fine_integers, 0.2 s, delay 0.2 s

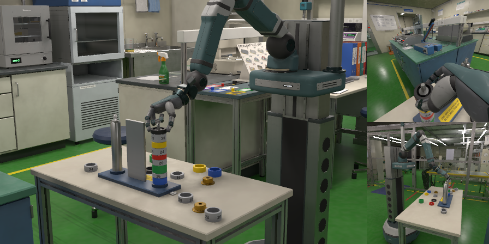R 672 -49 215, 55 44 -71, 63 -78 0, 30, tips 15 16 124, 15 78 125, 7 45 63. Base. Camera 1730 1159 593, -68 -70 -22, -72 70 -1
67183,-4919,21546,-25364,-8897,-10467,3048,1500,1598,12437,1549,7832,12534,668,4459,6280,0,0,0

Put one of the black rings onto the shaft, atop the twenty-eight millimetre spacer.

67147,-4943,21469,-25366,-8897,-10465,3591,1525,1134,12445,1526,8284,12537,670,4465,6276,-1,0,4
